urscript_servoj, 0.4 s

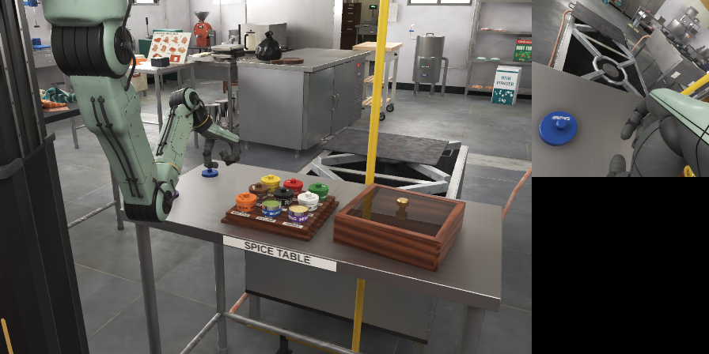R joints -75 17 112 -26 -100 34, 291 507 54, 0 -1 -100, 87 49 0, 14, tips 22 33 128, 23 80 130, 8 52 89, -13 49 79. Torso joints 613. Base. Camera 331 -898 558, 7 93 -36, 100 -7 0
servoj([-1.3145, 0.2974, 1.9482, -0.4589, -1.7474, 0.5970])
rq_move(224)
set_thumb([0.022, 0.033, 0.128])
set_index([0.023, 0.080, 0.130])
set_middle([0.008, 0.052, 0.089])
set_ring([-0.013, 0.049, 0.079])
set_torso([0.613])
set_base([0.000, 0.000, 0.0000])

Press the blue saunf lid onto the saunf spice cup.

servoj([-1.4228, 0.4043, 1.7120, -0.4978, -1.6655, 0.7417])
rq_move(223)
set_thumb([0.022, 0.032, 0.128])
set_ring([-0.013, 0.049, 0.080])
